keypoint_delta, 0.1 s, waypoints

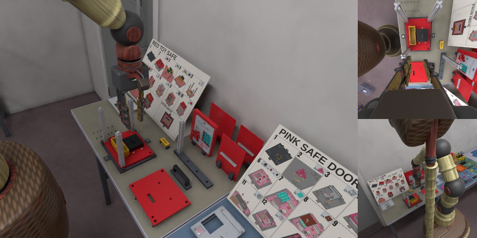R -110 488 588, 0 100 0, 81 0 59, 36. Base. Camera 1514, 4 63 77, 100 -7 0

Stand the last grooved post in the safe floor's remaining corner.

R578494531501501500501500499 B500500500
